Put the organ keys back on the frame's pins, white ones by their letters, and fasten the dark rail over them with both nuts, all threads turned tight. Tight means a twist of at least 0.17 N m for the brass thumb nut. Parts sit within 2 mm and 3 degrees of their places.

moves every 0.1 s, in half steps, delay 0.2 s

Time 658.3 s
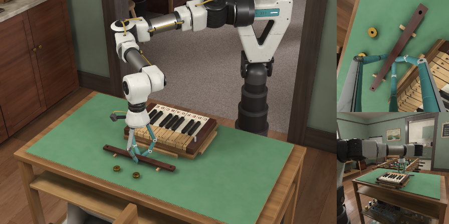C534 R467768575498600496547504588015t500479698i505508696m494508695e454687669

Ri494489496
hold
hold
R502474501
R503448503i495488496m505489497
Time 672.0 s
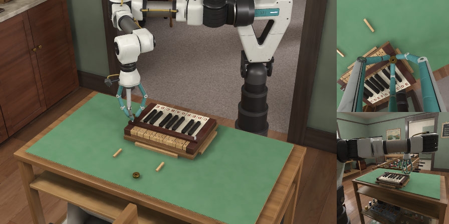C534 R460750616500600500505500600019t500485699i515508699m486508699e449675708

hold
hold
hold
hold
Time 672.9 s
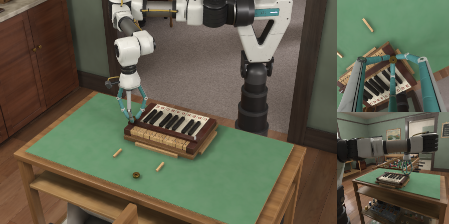C534 R460752616501600500507500600019t500485699i515508699m486508699e449675708

R501496504500638500500t501507498
R501496504500648500500t501507498i489494496e500504500
R501496504500652500500
R501498504500652500500t501508498i488493496m508495497
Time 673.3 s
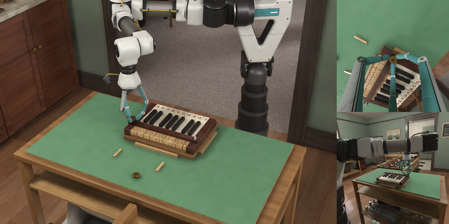C534 R460752616501600500557500582019t500485699i515507699m486508699e449674708

R501498504500654500500t501509497i487492495m510494496
R501496504502654499500t501510496i486492494m512493495
R501496504502654499500t501510497
R501496504502654499500t501510497i486492495m511493496e499504498
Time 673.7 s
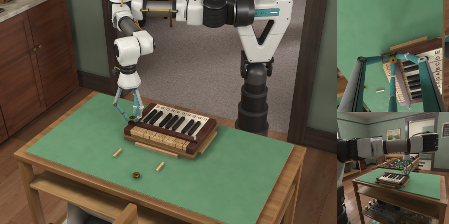C534 R459752616500600499599500515019t500485699i515507699m486508699e449675708

R502496506500654500500t501510497
R504496505500654500500
R504496505500654500500
R504496505500654500500
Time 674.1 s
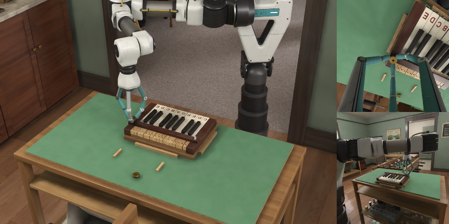C534 R459752616500600500579500438019t500485699i515508699m486508699e449675708

R503496503500654500500e499504498
R505496503500654500500
R505496503500654500500
R505496503500654500500
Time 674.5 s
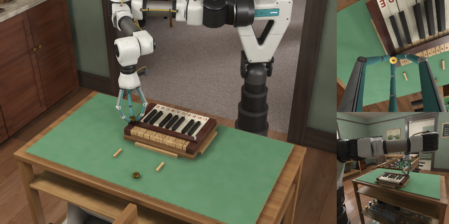C534 R459752616500600500508500400019t500486699i515508699m487508699e449674708

R505496503500654500500
R505496503500654500500
R504496501500654500500e499506498
R504496501500654500500
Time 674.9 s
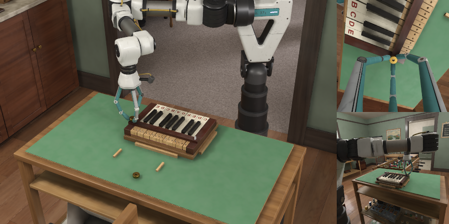C534 R460752616500600500433500426019t500486699i515508699m487508699e449674708

R502496501500654500500
R502496501500654500500
R502496501500652500500
R502496501500646500500
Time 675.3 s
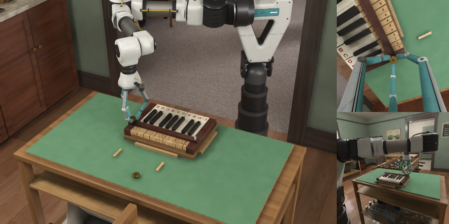C534 R460752616500600500400500499019t500486699i515508699m487508699e449675708

R502496501498608501500t501507498i488494496m508493497
R502496501498564501500t501506498i490495496m506494497
Rt501506498i489495496
R502496501500510500500t501507498
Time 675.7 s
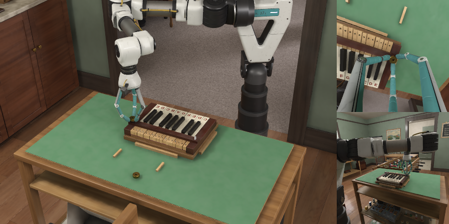C534 R460752616500600500427500568019t500485699i515507699m487508699e449674708

Rt501507498
hold
hold
R503496503500496500500t501505498i492496497m505496498
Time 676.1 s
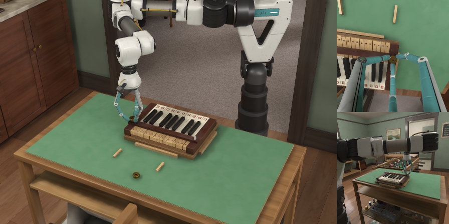C534 R460752616500600500436500577019t500485699i515508699m486508699e449674708

R503496503500492500500t500502499i497499499m502499499
R503496503500484500500t500499500i501500500m499500500
R502496501500470500500t500499500i501500500m499501500
R502496501500436500500t500498500i501501500m498501500e499506498
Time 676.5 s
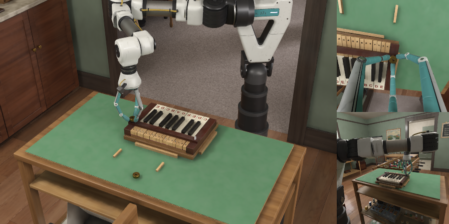C534 R460752616500600500434500575021t500484699i516508699m486508699e449674708

R502498501500400500500t500498500i502501500m498501500
R502498501498372501500t500495500i504502500m496502500
R501498502498358501500t500495500i504502500m497502500
R501496504498354501500i501501500
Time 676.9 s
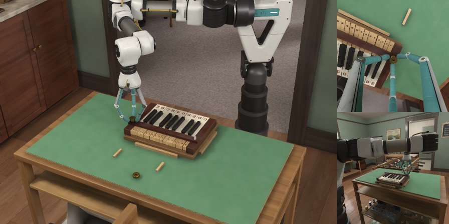C534 R460752616500600500412500548026t500482699i518510699m483509699e449674708

R501496504500352500500m499501500e499506498
R502496501500352500500i499500500
R502498501500350500500
R502498501500350500500
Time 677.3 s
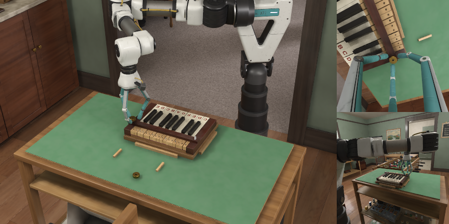C534 R460752616500600500404500473033t500477699i520511699m480511699e449674708

R503498503500350500500
R502496501498350501500
R501496502498350501500
R501496502498350501500e500504500
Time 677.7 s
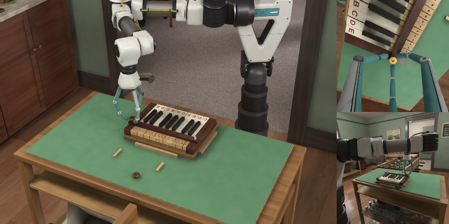C534 R460752616501600500453500412033t500477699i520511699m480511699e449674708

R501498502501350502500
R502498501501352502500
R502498501501352502500
R503496503500350500500
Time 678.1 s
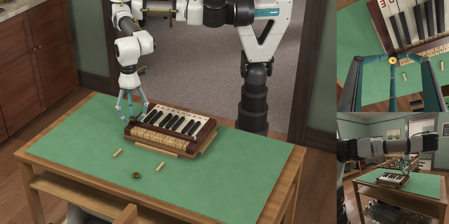C534 R460752616500600500530500405033t500477699i520511699m480511699e449674708

R503496503500350500500
R503496503500350500500e500502500
R502498501500350500500
R502498501498350501500
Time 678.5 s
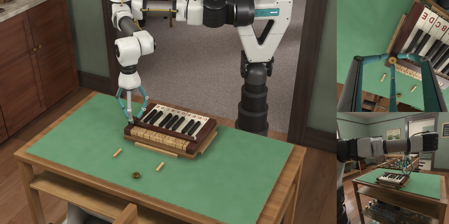C534 R460752616500600500589500455033t500477699i520511699m480511699e449674708

R501498502498350501500
R501496502498350501500e500504500
R501496504500350500500
R502496501500352500500
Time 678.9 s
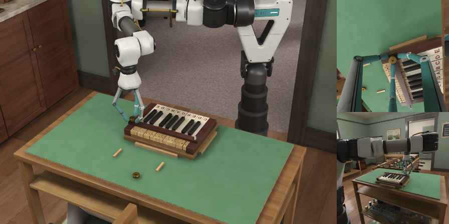C534 R460752616500600500595500532033t500477699i520511699m480511699e449674708

R502498501500352500500
R502498501498352501500
R503498503498358501500
R501496504498394501500
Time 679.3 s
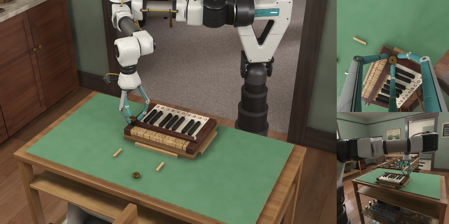C534 R460752616501600500543500590033t500477699i520511699m480511699e449675708

hold
R502496501500472500500
hold
hold
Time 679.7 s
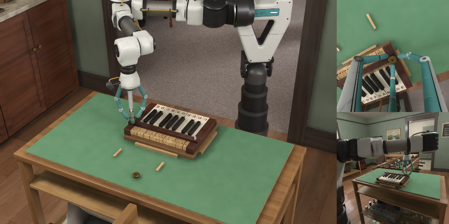C534 R460752616500600500490500600033t500477699i520511699m480511699e449674708

hold
R502498501500504500500t500502500i498499500m502499500
R502498501500508500500t500504500i496498500m504498500e499506498
R502498501500516500500e499510498
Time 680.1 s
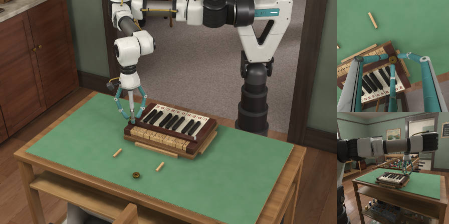C534 R460752616501600500488500599033t500477699i520511699m480511699e449674708

R501496502500530500500t500504500i496498500m503498500
R501496504500564500500t500504500i496498500m503498500
R501496504501600502500t500500501i499500500m500501500
R503496503501628502500t500502499i495498498m505497498
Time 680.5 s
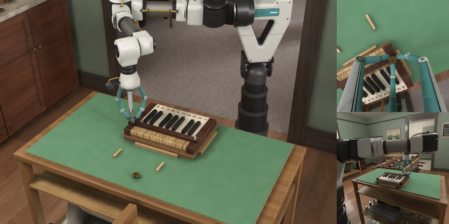C534 R460752616501600500498500600023t500482699i516509699m484509699e449675708

R503498503500642500500t500507497i491495496m510494496
R502498501500646500500t500511496i488493496m512493496
R502496501500648500500t500508498i490496497m509494497
R502496501500650500500t500506499i491498498m507494498e499506498
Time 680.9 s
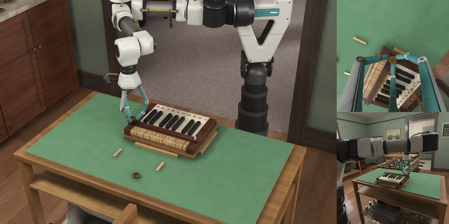C534 R460752616500600500559500581020t500483699i514507699m487509698e449675708

R502496501500650500500t500507498i490497497m508493497
R502496501500650500500t500505498i492498497m506494497
R503498503500650500500t500506498i490497497m507493497
R502498501500650500500t500505498i492498497m506493497
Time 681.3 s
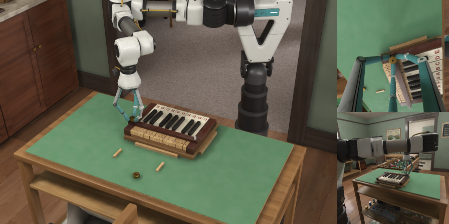C534 R460752616500600500599500514019t500484699i514507699m487509699e449675708

R502496501500650500500i492498498m506494498
R502496501500650500500t500506498i491497497m508493497
R502496501500650500500t500505499i492498498m506494498e499506498
R502496501500650500500t500506498m507493497
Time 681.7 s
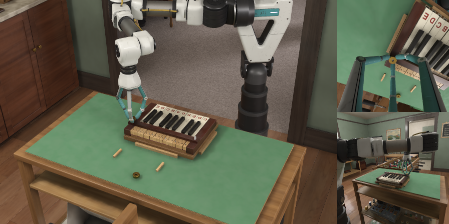C534 R460752616500600500579500439020t500484698i514507699m486508699e449674708

R501496502500650500500t500507498i490497497m509492497
R501498504500650500500t500505499i492498498m507494498
R501496504500650500500t500506498i491497497m508493497
R501496504500648500500t500508498i489496497m509492496
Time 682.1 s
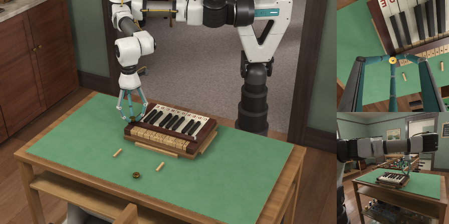C534 R460752616500600500512500401019t500484698i514508699m486508699e449675708

R501498504500648500500t500505498i492498497m507493497
R503498503500650500500t500506498i491497497m508493497e499504504
R503496503500650500500t500507498i489496496m509492496
R503496503500650500500t500508498i487495496m510491496
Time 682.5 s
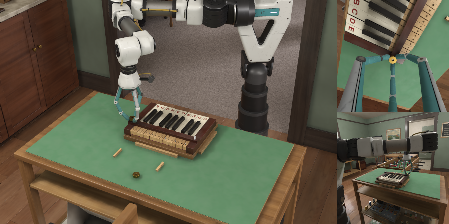C534 R460752616500600500438500422020t500484698i514508699m486508699e449674708

R503496503500650500500
R503496503500650500500
R503496503500650500500
R503496503500650500500e499504504
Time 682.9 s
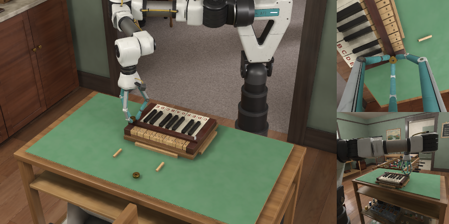C534 R460752616500600500400500491019t500484698i514508699m486508699e449674708

R503496503500642500500
R503496503500606500500
hold
hold
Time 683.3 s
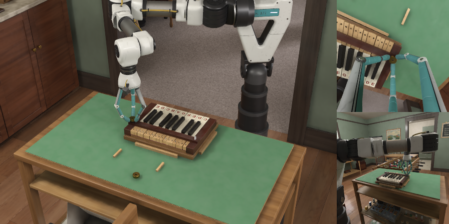C534 R459752616500600500423500563019t500484699i514507699m486508699e449674708

hold
hold
hold
R503496503500496500500t500506498i491497497m508493497
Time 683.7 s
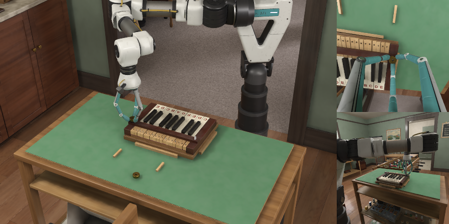C534 R459752616500600500435500576019t500484699i514507699m486508699e449675708

R503496503498492501500t500502499i497499499m503498499
R503496503498484501500t500499500i501500500m499500500
R503496503500470500500t500499500i501501500m499501500
R503496503500436500500t500498500i501501500m498501500
R502498501500400500500t500498500i502501500m498501500
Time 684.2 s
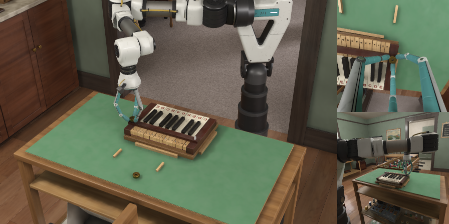C534 R459752616500600500433500574021t500482699i515508699m486508699e449674708

R502498501500372500500t500497500i503501500m497502500
R502498501500360500500i503502500m497502500
R502496501500354500500t500498500i502502500e499504498
R502496501498352501500m498501500
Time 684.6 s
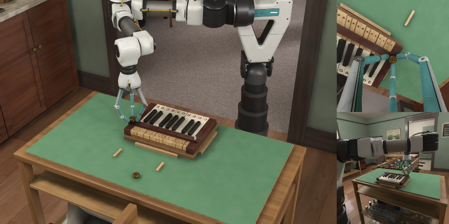C534 R460752616500600500408500539027t500480699i517509699m483510699e449674708

R502496501498350501500t500499501
R503498503500350500500m499500501
R502498501500350500500i501501500
R502498501500352500500e499506498
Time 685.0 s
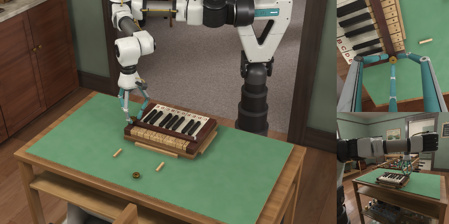C534 R460752616500600500407500463032t500477699i519511699m480512699e449674708

R501496502500352500500
R501496502500352500500
R501496502500350500500
R502498501500350500500
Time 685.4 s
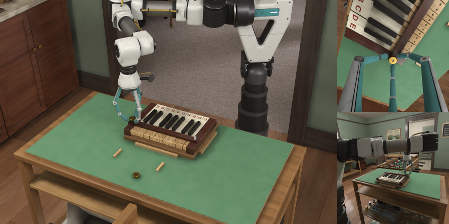C534 R460752616500600500461500408034t500477700i520512699m480511700e449675708

R503498503498350501500
R503498503498350501500
R503496503498350501500e500506500
R502496501501350502500
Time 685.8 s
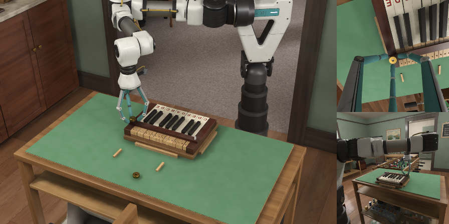C534 R460752616501600500539500408034t500477700i520512699m480511700e449674708

R502496501501352502500
R502498501501352502500
R503498503500352500500
R503498503500350500500
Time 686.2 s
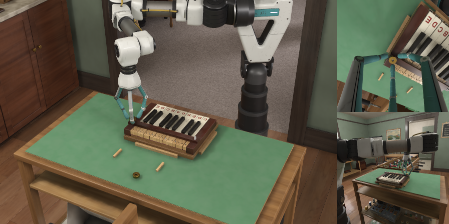C534 R460752616500600500593500464034t500477700i520512699m480511700e449675708

R502496501500350500500
R501496502498350501500e500506500
R501496502498350501500
R502496501498350501500
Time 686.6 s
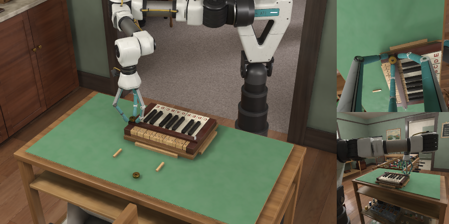C534 R460753616500600500591500541034t500477700i520512699m480511700e449674708

R503498503500352500500
R502498501500358500500
R502498501500396500500
R502496501500438500500
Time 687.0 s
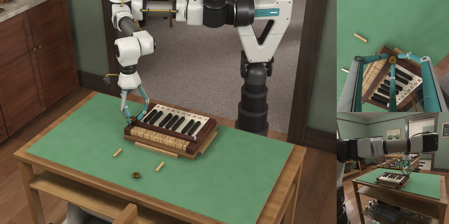C534 R460752616500600500534500594034t500477700i520512699m480511700e449675708

hold
hold
hold
hold
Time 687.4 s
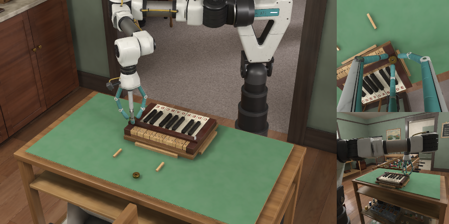C534 R460752616500600500490500599034t500477700i520512699m480511700e449674708

R501498504500504500500t500504500i498499501m503498500
R501498504500508500500t500506500i496498501m505497500
R501498502500516500500t500506500i496498500m505497500
R502498501500530500500t500504500i495497500m505498500
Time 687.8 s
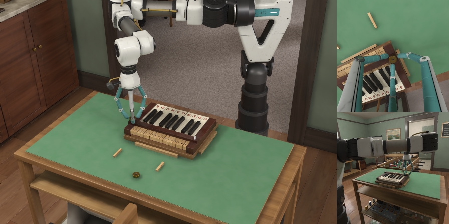C534 R460752616500600500489500599030t500480700i519511700m482510700e449674708

R502498501500564500500t500504499i496497499m504498499
R503498503500600500500t500507497i492495497m508495497e500502500
R501496504500628500500t500508497i491495496m508494496
R503496503500640500500i491497497
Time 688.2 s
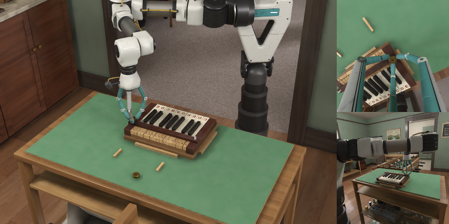C534 R460753616500600500510500600021t500483700i516508700m486509700e449674708

R503496503500646500500i491498497m507494497
R503496503500648500500e500502500
R503496503500650500500
R502496501500650500500
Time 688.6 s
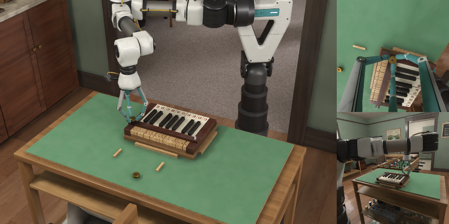C534 R460753616501600500574500567020t500483699i515507699m487508699e449674708

R502496501500650500500
R502496501500648500500t500508497i490497497m509493496
R503496503500648500500t500507498i492498498m507493497e499506498
R503496503500648500500i491498497m508493497
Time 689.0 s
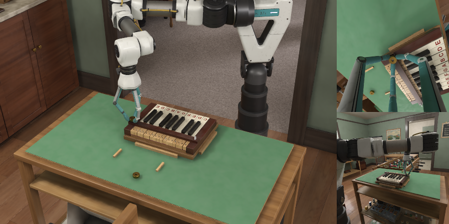C534 R460753616500600500600500494020t500484699i514508699m486508699e449674708

R502496501500650500500t500508498i490497497m510492496
R502496501500650500500t500506498i492498497m508493496
R502496501500650500500t500507498i491497497m509493496
R502496501500650500500t500508498i490496497m510492496
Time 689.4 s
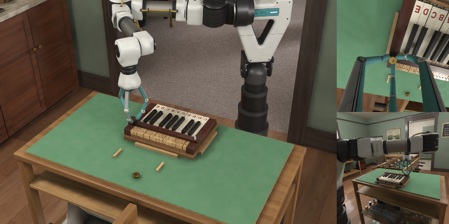C534 R460753616500600500566500425019t500484699i514509699m486508699e449675708

R502496501500650500500t500506498i492497497m508493497
R502496501499650498500t500507498i491497497m509492497e500504500
R502496501499650498500t500509497i489496496m511492495
R501496504500650500500t500507498i491497497m510492496
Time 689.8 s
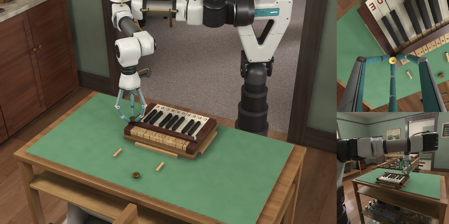C534 R460753616500600500492500400020t500484699i514508699m486508699e449674708

R501496504500650500500t500508497i489496496m511492495
R503496503500648500500t500510497i488495496m512491495
R503496503500648500500t500506498i492497497m508493497
R501494504500648500500t500507498i490497497m509492497e499506498
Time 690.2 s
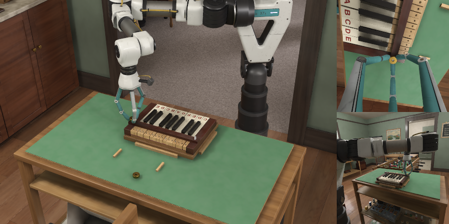C534 R460753616500600500423500436019t500484699i514508699m486508699e449674708

R501496504500650500500t500506498i491498497m508493497
R501496502500650500500i490497497
R501496504500650500500t500508498i489496497m510492496
R503496503500642500500t500509497i487496496m511491495
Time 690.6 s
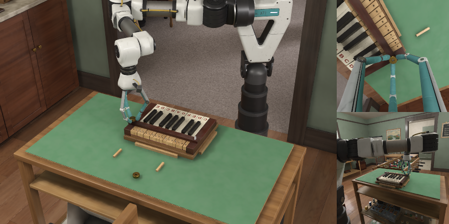C534 R460753616500600500401500510020t500484699i514509699m486508699e449674708

R503496503500606500500t500510497i487495496m512491495
hold
Rt500508497i489497496m509492496
Rt500507498i491498497m508493497
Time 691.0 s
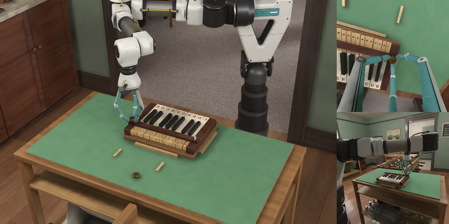C534 R460753616500600500430500571019t500484699i514508699m486508699e449674708

Rt500508498i489497496m509492496
Rt500509498i488496496m511491496
Rt500506499i492498498m507494498
R503494503500498500500t500502499i498499499m502498499
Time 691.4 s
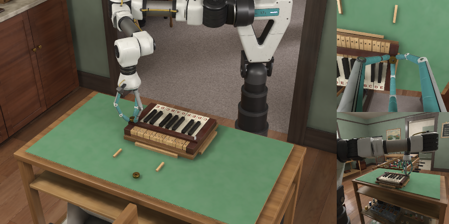C534 R460753616500600500435500576019t500484699i514508699m486508699e449674708

R503496503500494500500t500499500i501500500m499500500
R503496503500484500500i501501500m499501500
R503496503500470500500t500498500i501501500m498501500
R502496501500436500500i502502500m498501500
R502496501498400501500t500496500i503502500m497502500e500506500
